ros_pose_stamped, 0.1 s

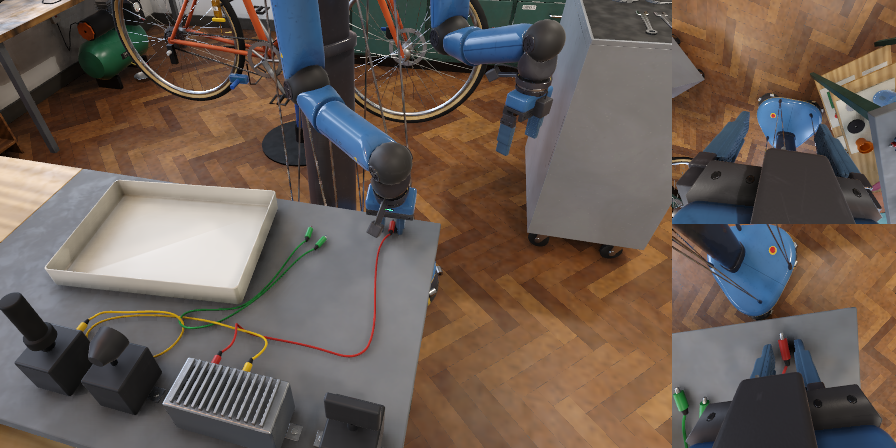R 388 -212 876, -19 23 -95, 78 62 0, 30. L 446 115 982, 0 0 -100, 0 -100 0, 94. Base. Camera 914 -737 1573, -59 43 -68, 61 79 -4
right_pose: {position: {x: 0.3885, y: -0.2120, z: 0.8757}, orientation: {x: -0.429, y: -0.890, z: -0.065, w: 0.139}}
right_gripper: {position: 0.0300}
left_pose: {position: {x: 0.4459, y: 0.1147, z: 0.9820}, orientation: {x: 1.000, y: 0.000, z: 0.000, w: 0.000}}
left_gripper: {position: 0.0940}
base: {forward: 0.0000, left: 0.0000, turn_left: 0.000}

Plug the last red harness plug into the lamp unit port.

right_pose: {position: {x: 0.3886, y: -0.2121, z: 0.8755}, orientation: {x: -0.429, y: -0.890, z: -0.069, w: 0.140}}
right_gripper: {position: 0.0000}
left_pose: {position: {x: 0.4465, y: 0.1144, z: 0.9818}, orientation: {x: 1.000, y: 0.000, z: 0.000, w: 0.000}}
base: {forward: 0.0001, left: 0.0000, turn_left: 0.000}
